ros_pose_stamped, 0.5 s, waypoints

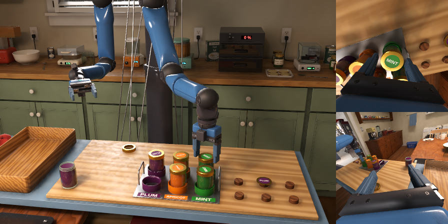R 428 158 246, 33 93 -17, 94 -33 0, 86. L 251 731 108, 0 1 -100, -20 98 1, 74. Base. Camera 1114 1539 731, -60 -71 -36, -76 65 -2
right_pose: {position: {x: 0.4285, y: 0.1580, z: 0.2462}, orientation: {x: -0.623, y: -0.444, z: -0.526, w: 0.372}}
right_gripper: {position: 0.0861}
left_pose: {position: {x: 0.2508, y: 0.7315, z: 0.1077}, orientation: {x: -0.103, y: 0.995, z: 0.003, w: 0.000}}
left_gripper: {position: 0.0740}
base: {forward: 0.0000, left: 0.0000, turn_left: 0.000}

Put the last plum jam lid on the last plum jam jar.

right_pose: {position: {x: 0.4284, y: 0.1580, z: 0.2463}, orientation: {x: -0.623, y: -0.443, z: -0.526, w: 0.372}}
left_pose: {position: {x: 0.2422, y: 0.7446, z: 0.1378}, orientation: {x: -0.184, y: 0.982, z: 0.039, w: 0.028}}
base: {forward: -0.0001, left: 0.0001, turn_left: 0.000}
